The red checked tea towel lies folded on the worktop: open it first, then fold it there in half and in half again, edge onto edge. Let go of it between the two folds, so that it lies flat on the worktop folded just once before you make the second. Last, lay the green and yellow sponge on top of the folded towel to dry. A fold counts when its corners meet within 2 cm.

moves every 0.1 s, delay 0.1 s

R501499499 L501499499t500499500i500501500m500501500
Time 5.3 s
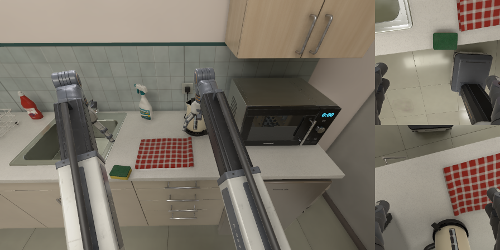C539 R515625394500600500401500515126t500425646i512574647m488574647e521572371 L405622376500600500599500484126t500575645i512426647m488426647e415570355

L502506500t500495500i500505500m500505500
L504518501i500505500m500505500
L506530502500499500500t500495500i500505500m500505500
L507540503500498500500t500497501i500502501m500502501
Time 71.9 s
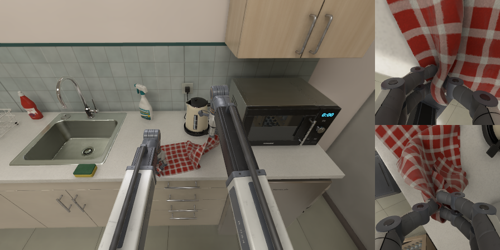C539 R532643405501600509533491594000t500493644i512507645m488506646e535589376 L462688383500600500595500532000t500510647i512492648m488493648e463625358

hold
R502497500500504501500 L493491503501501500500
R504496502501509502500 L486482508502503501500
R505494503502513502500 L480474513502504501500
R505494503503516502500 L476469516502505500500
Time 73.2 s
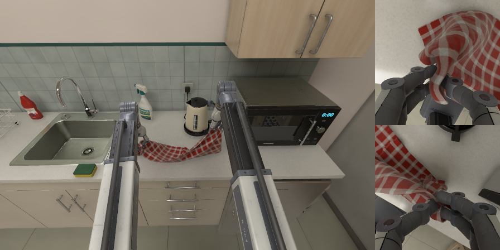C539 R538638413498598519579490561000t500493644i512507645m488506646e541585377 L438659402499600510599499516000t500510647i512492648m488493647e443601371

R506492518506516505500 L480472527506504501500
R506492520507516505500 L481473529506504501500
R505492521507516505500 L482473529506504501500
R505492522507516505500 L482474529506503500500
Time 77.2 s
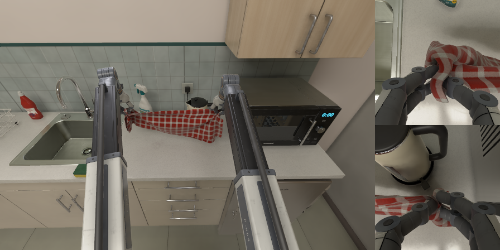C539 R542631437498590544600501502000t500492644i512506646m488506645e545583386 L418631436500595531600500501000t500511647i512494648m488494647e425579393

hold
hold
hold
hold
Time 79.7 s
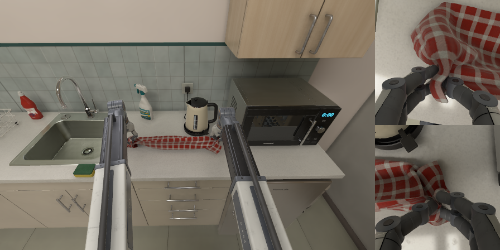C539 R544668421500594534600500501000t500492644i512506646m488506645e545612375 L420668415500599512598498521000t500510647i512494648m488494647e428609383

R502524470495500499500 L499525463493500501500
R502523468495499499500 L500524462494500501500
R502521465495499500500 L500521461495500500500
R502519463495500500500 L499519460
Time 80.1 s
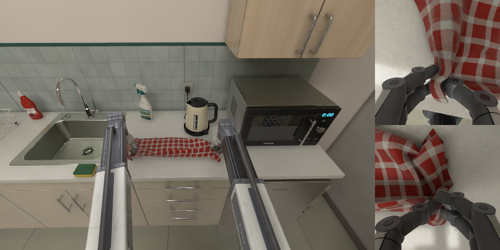C539 R544679409500596528600499501000t500492644i512506646m488506645e545620367 L421679400499600503598500522000t500510647i512494648m488494647e428617374

R502514465496500500500 L499514463
R501509469497500499500 L500510468499499501500
R502507475497500499500 L500507476
R502505481497500500500 L499505482t500483492
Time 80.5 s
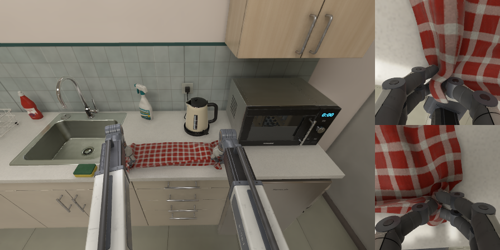C539 R544685396500597523600500501000t500492644i512506646m488506645e545625357 L421686386500600501598500522000t500510647i512494648m488494647e429623362

R505503489t500505497i500498498m500498498 L495502489t500489494i500506496m500505497
R507502494t500499500i500502500m500503500 L491500495t500494496i500502497m500502498
R509501497t500486501i500514501m500515501 L488500498t500507499i500490499m500489500
R510500498t500494501i500508501m500508501 L487500498t500499499i500496500m500495500
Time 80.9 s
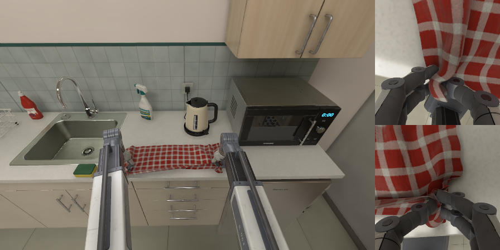C539 R545687392500598521600500500000t500490644i512507645m488506645e546626354 L419687382500600501597500522001t500512647i512493647m488494647e428624358

R508499499t500487501i500513501m500514501 L489499498t500508499i500488500m500487500
R507499499t500493500i500505500m500505500 L490499498t500504499i500496500m500496500
R507499499t500485499i500511500m500511500 L490499498t500512499i500489500m500489500
R507499499t500492500i500504500m500504500 L490499498t500503500i500497500m500497500
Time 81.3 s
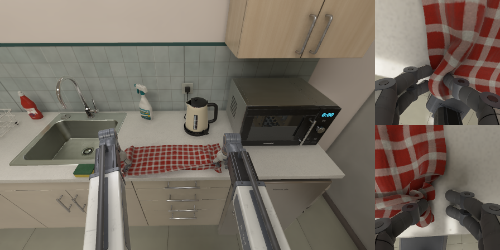C539 R549687391500598520600500501025t500477646i512519647m488520646e549626354 L414687382499600500597501523017t500518645i512484647m488484647e424624358

R508499499t500486499i500511500m500511500 L490499499t500509500i500490500m500490500
R507497500t500491500i500506500m500506500 L490497500t500503500i500495500m500495500
R504487504t500485499i500513500m500512500 L494486503t500511500i500488500m500488500
R501475509499500500500t500492500i500509500m500509500 L498475507500501500500t500513500i500486500m500486500
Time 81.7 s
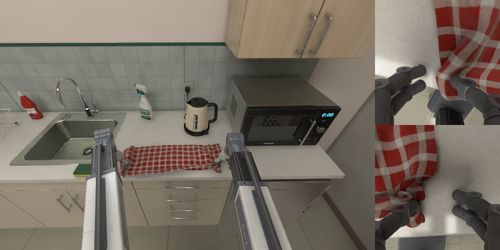C539 R552687391500598520600500501049t500463645i512529647m488529646e551626354 L410687382499600500597501523033t500526645i512476647m488476647e420624358

R499466517498500500500t500499500 L500466516501502500500
R498464525498500500500t500504501 L501463526502503500500
R497472532t500505501 L501471537504505501500
R496483536 L500482545506507501500m500499500
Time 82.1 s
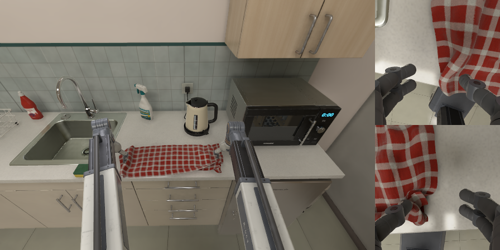C539 R551675398500598518600500501062t500458645i512537647m488537646e551616362 L409675389499600502598500520058t500538645i512463647m488463647e419614364

R495491539501500500500 L500491549507508501500
R495495538502500500500 L500495549507508500500
R496497533 L500497544507507500500
R497498527502500500500 L501497536506506501500
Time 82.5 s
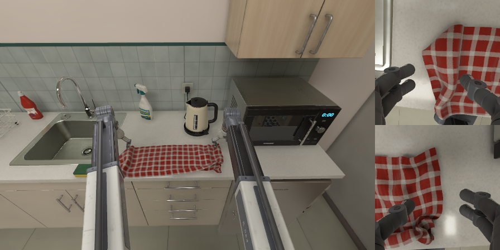C539 R549670414500598519600500501060t500461646i512537647m488538646e549612378 L409670409499599510600500509060t500539645i512462647m488462647e419610379

R498498520 L501497527505505501500
R499498514 L501498519504504500500
R499498507 L500498509502502500500
hold
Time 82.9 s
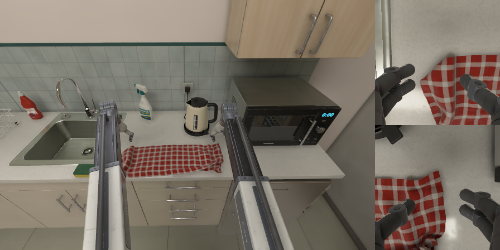C539 R548670424500598520600499501060t500461646i512537647m488538646e548612387 L409670422499599517600500502060t500539645i512462647m488462647e418610387

hold
hold
hold
hold
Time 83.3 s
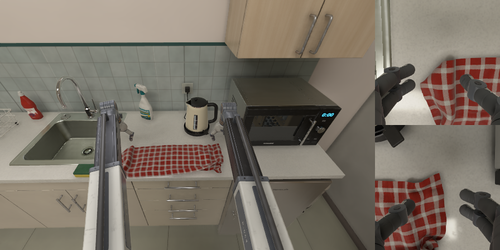C539 R548670425500598520600499501060t500461646i512537647m488538646e548612387 L409670423499598517600501501060t500539645i512462647m488462647e418610388

R497503501501496499500t500501500i500499500m500499500 L504504500498499501500t500495500i500505500m500505500
R494509504502493499500t500505499i500496500m500496500 L507509500496498501500
R490514507503490498500t500503500i500497500m500497500 L511514501494497502500t500495500i500505500m500505500
R489516508503488498500t500504500i500497500m500497500 L513517501493497502500t500495500i500505500m500505500
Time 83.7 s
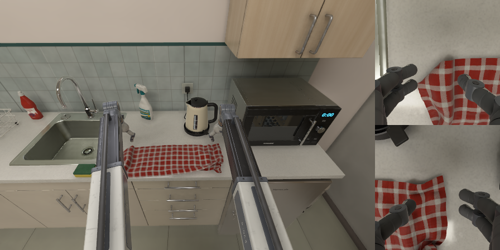C539 R546673426500598522600498507055t500463645i512536647m488536646e547613388 L411673423498599514600502503052t500535645i512466647m488466647e420612390

R488519508503487498500t500508499i500493499m500493499 L515520501492497502500t500499500i500501500m500501500
R489522507503487498500t500503500i500498500m500498500 L513521501493496502500t500494499i500505499m500505499
R492521505503491499500t500499500 L509520501495497501500t500498500i500502500m500502500
R496519502502495500500 L504517500t500493499i500505499m500506499
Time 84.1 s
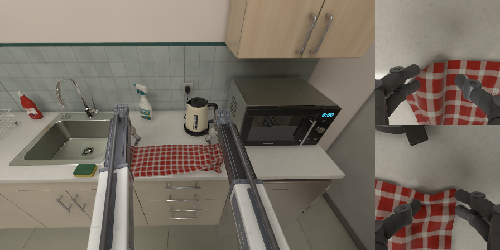C539 R541682430499597526597494525046t500469645i512531646m488532646e543621389 L416682424495600503600505508044t500531645i512470646m488470646e426619397

R499514500 L502514499499500500500t500498500i500501500m500501500
R500510499i500501500 L502509499t500501500
R500505499 L501504499
hold
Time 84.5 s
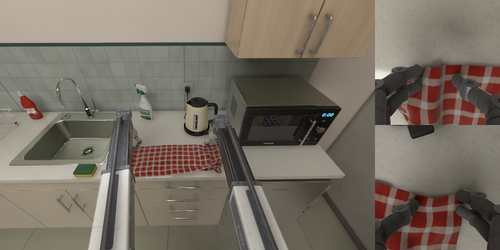C539 R540688430498596527596494528049t500466645i512533647m488532646e543627389 L417688424494600501600505508040t500529645i512472646m488472646e427624398

hold
hold
hold
R501498499
hold
R501498499
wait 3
L500499499
R500499500
R500500500 L500500499
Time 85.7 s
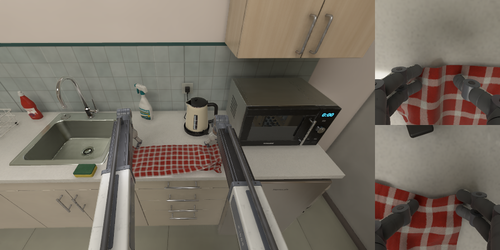C539 R541688430498596527596494528050t500466645i512533647m488532646e543628389 L417688424495600501600505508041t500530645i512472646m488472646e427625398

hold
L501500499
R501500499
L500500499
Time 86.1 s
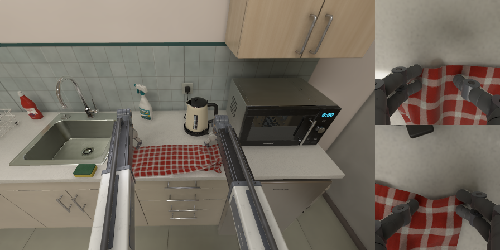C539 R540688431498596527596494528050t500466645i512533647m488532646e543628389 L417689424495600501600505508041t500530645i512472646m488472646e427625398

hold
hold
hold
R500499499
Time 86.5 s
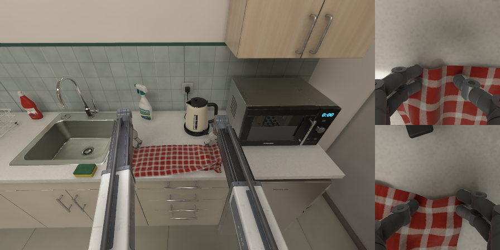C539 R541688431498596527596495528050t500466645i512533647m488533646e543628389 L417689424495600501600505508041t500530645i512472646m488472646e427626398

Rm500501500
hold
L501499499
R500499499500500501500t500502500i500498500m500499500 Lm500501500
R500500499t500506499i500495499m500495499 L501499499t500496500i500503500m500503500
Rt500510498i500492499m500492499 L502499499i500504500m500504500
R499499498t500511498i500491499m500491499 Li500504500m500504500
R498499498t500509498i500492499m500492499 L502499499t500496500i500504500m500504500
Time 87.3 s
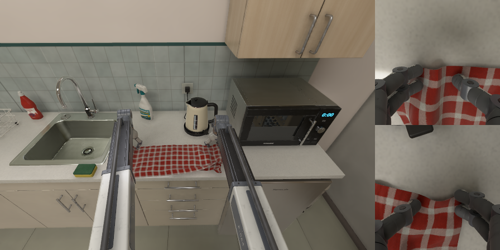C539 R540688431497596526596495528041t500471644i512529646m488530646e544628390 L417689424495600501600505508036t500527645i512474646m488474646e427626398

Rt500507499i500493499m500492499 L502499499i500504500m500504500
R499500499t500504500m500494500 L502499499t500496500i500504500m500504500
R499500499t500495503i500503502m500502502 L502500499t500496500i500504500m500504500
Rt500498502i500500501m500501501 L502500499i500504500m500504500
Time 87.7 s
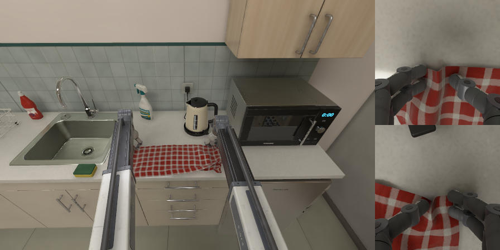C539 R540688430497596527596495528023t500481643i512520645m488521645e543628389 L418689424495600501600505508028t500523645i512478646m488478646e428626398

R499500498t500499502i500499501m500500502 L502501500t500496500i500504500m500504500
R499500499t500504500i500496500m500498501 L502501500i500504500m500504500
R498500499i500496500 L502500499t500497500i500504500m500504500
Rt500504500i500496500m500496500 L501500499t500497501i500504500m500504500
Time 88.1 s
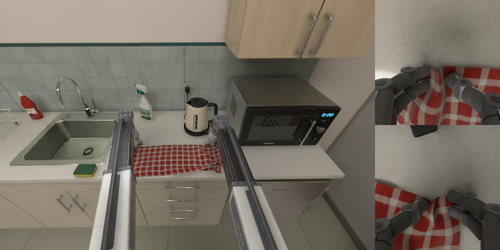C539 R539688430497596527596495528025t500479645i512520646m488521646e542628389 L419690424495600501600505508019t500519645i512483646m488483646e428627399

R499501498t500504500i500496500 L501500499t500497501i500504500m500504500
R499500498t500504500i500496500m500496500 L501500499t500497501i500504500m500504500
R498500498t500504500i500496500m500497501 L501500499t500496500i500504500m500505500
Rt500504500i500496500m500497501 L501500499t500496500i500504500m500505500
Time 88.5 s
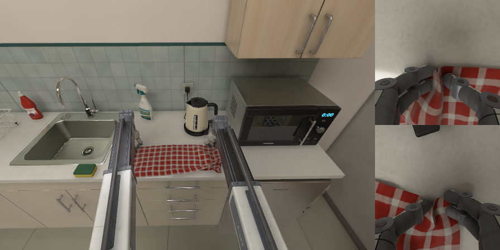C539 R539688430497596527596495528016t500484645i512516646m488518646e542628389 L420690424495600501600505508011t500515645i512487646m488487646e429626399

R499501499t500504500i500496500m500497501 Lt500496500i500504500m500505500
R499501499t500504500i500495500m500496500 Lt500496500i500504500m500505500
R499500499t500504500i500495500m500496500 Lt500495500i500505500m500506499
Rt500504500i500495500m500496500 Lt500499500i500505500m500507499
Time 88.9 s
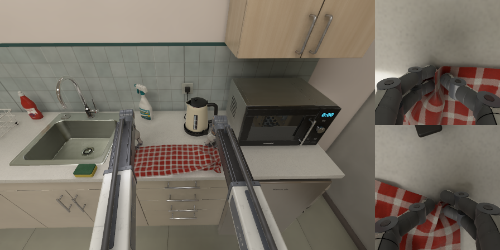C539 R538688430497596527596495527007t500488645i512511646m488515646e542628389 L420690424495600501600505508005t500512646i512491647m488490647e429626399

Rt500504500i500495500m500496500 L500500499i500506500m500507499
Rt500504500i500495500 Lt500500499i500507499m500503499
R501500499t500504500i500495500m500496500 L500500499t500498499i500505499m500504499
Rt500505500i500495500 Lt500493497i500505497m500506497
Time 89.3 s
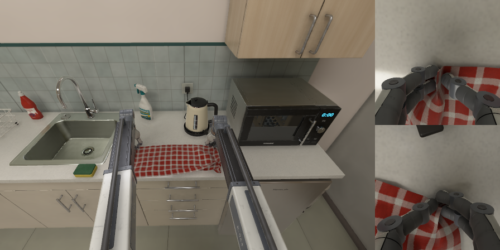C539 R538688430497596527596495528000t500493645i512505647m488511646e541628389 L420689424495600501600505508004t500514646i512494648m488492648e429626399

Rt500505500m500496501 Lt500488496i500507496m500510496
Rm500496500 Lt500486494i500509495m500511495
Rm500495500 Lt500487495
Rt500505498i500495498m500498499
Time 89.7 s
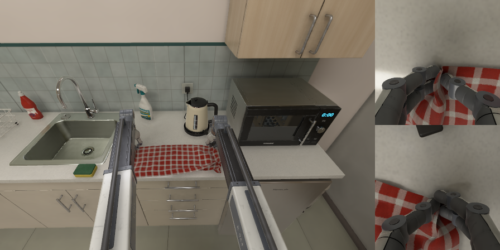C539 R538688430497596527596495527000t500494647i512503648m488508647e542628389 L420689424495600501600505508000t500511646i512495647m488493647e429626399

Rt500510496i500492497m500495498
R500496499t500514493i500489495m500492496 L500494500
R499486499t500514493i500489495m500491497 L501485499
R499475497 L502475497
R498467493 L503468492
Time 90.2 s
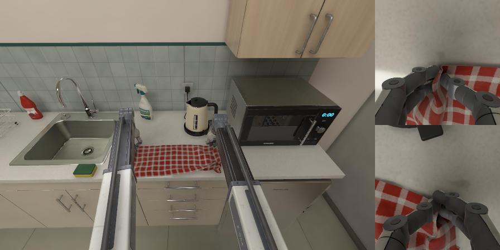C540 R538685430497596526596495528000t500496646i512501647m488509647e541626388 L420686424495600501600505508000t500511646i512495647m488493647e429624398

R498467488m500491496 L503467488
R499472485 L502472484
R500479485 L501479485
R500485487 L501485487
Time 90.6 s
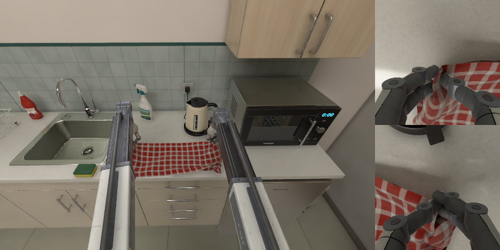C539 R537673425497596527596495528000t500496646i512501647m488508647e541616384 L421674419494600501600505508000t500511646i512495647m488493647e430614394

R500490491 L501490492
R500495496
L500498498
hold
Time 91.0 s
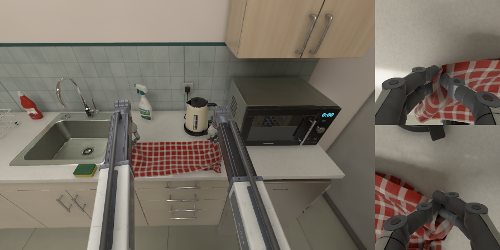C539 R537670422497596527596495528000t500496646i512501647m488508647e541612381 L421671417495600501600505508000t500511646i512495647m488493647e431611391

hold
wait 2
R501488496500503500500 L500487497503501500500
R501476492500507501500 L501474495507502499500
R501464488500510502500 L501462493510503499500
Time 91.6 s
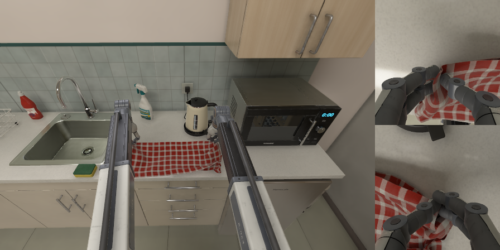C539 R537668422497596526596496526000t500496646i512501647m488508647e541611381 L421670416495600503600505508000t500511646i512495647m488493647e431609390

R501459487500511502500 L501457492512503498500
R501456489501511502500 L501454494512503498500
R501455491502510502500 L501453495512503498500
R501454494503508501500 L500453498511502499500
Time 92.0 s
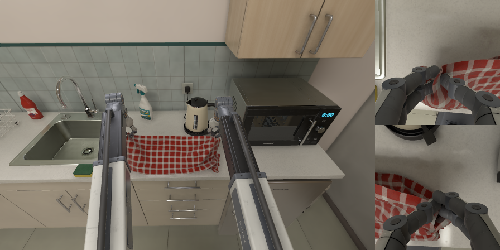C539 R538652418499596527599498511000t500496646i512501647m488508647e540598376 L422653414497598519600502504000t500511646i512495647m488493647e430596379

R500454497505506501500 L500453500510502499500
R500454501506504501500 L500453503510501500500
R501454504507502501500 L501453504509501500500
R501454506508501500500 L501454506509500500500
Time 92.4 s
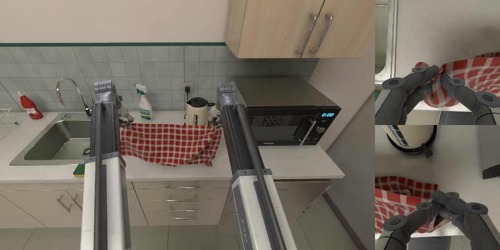C539 R538634417500594534600500502000t500496646i512501647m488508646e540583372 L422633415499594533600500502000t500511646i512495647m488493647e429582371

R500454508509500500500 L500454507509500500500
R500454509510500500500 L500455508509500500500
R500455510510500500500 L500455510509500500500
R500455511510500500500 L500455511509500500500
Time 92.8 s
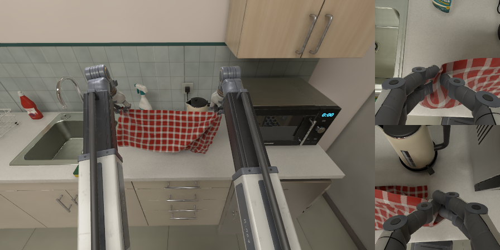C539 R538614421500589545600500501000t500496646i512501647m488508646e540569370 L422614419499589545600500501000t500511646i512495647m488493647e429569369

R500455512510500500500 L500455512509500500500
R501456513511500500500 L500455513509500500500
R501457513511500500500 L501456513510500500500
R500457513511500500500 L501456513510500500500
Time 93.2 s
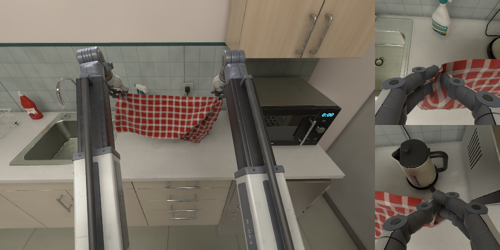C539 R538596427500582557600500501000t500496646i512501647m488508647e540557369 L421596425499583556600500502000t500511646i512495647m488493647e429556369

R500457513511500500500 L500457513510500500500
R500462512510500500500 L500462512508500500500
R501467510509500500500 L500468510507500500500
R501475507507500500500 L501475507506500500500
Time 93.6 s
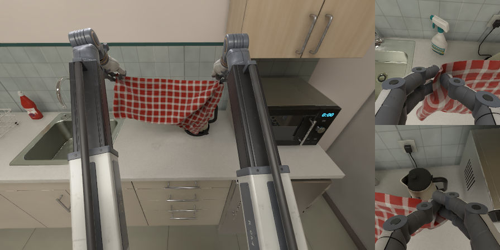C539 R537579433500572569600500501000t500496646i512501647m488508647e540547369 L421579431499575566600500502000t500511646i512495647m488493647e429545370

R501482504505500500500 L501481504504500500500
R500490502 L500489501
L500496500501500500500
R500498499
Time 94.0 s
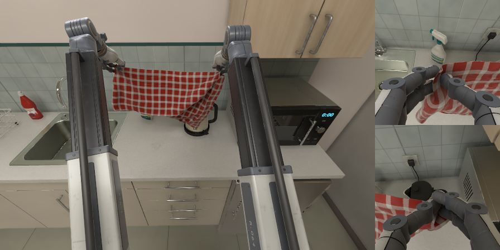C539 R538571436500567574600500501000t500496646i512501647m488508647e540543369 L421571434499571570600500502000t500511646i512495647m488493647e429540371

hold
hold
R501499498
R501499497
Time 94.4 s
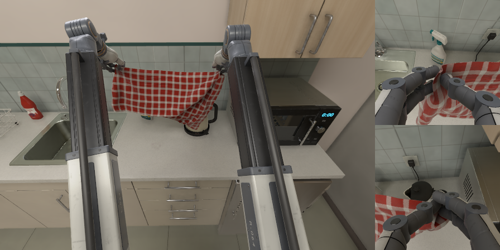C539 R537571436500567574600500501000t500496646i512501647m488508647e540543370 L421571434499571571600500502000t500511646i512495647m488493647e429541370

R501499497
hold
hold
hold
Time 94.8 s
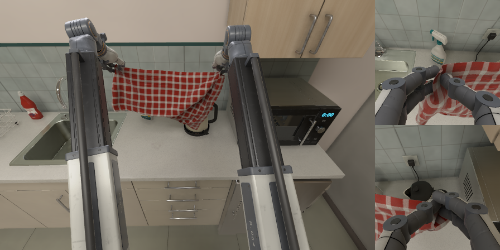C539 R538571435500567574600500501000t500496646i512501647m488508647e540543369 L421571434499571571600500502000t500511646i512495647m488493647e429541370

hold
hold
hold
hold
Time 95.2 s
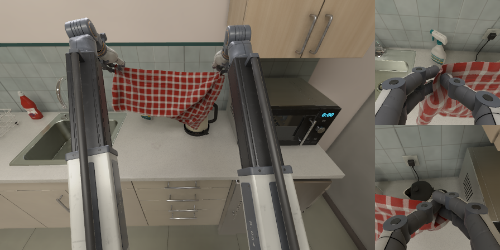C539 R538571436500567574600500501000t500496646i512501647m488508647e540543369 L421571434499571571600500502000t500511646i512495647m488493647e429541370

hold
hold
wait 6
R501510495498500500500 L501508495499500500500
R500522492495500500500 L501519491497500500500
